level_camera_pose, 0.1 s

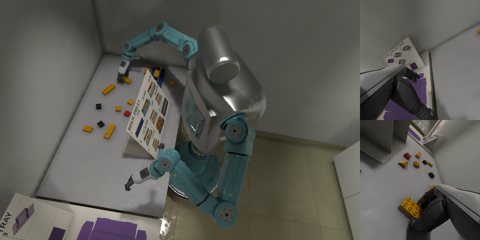R -249 1213 1116, 0 100 0, -49 0 -87, 27, tips 16 26 124, 21 67 125, 4 68 126. L -56 989 324, 0 100 0, 94 -1 35, 96, tips 15 12 123, 21 -106 124, 4 -106 125. Base. Camera 1232, 9 83 55, 99 -11 0
R438803529500600500451500413027t500500500i500500500m500500500 L486747331500600500594499535096t500500500i500500500m500500500 B500500500

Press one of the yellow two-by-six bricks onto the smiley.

R438801529500600500451500413012t501515496i500489497m500493498
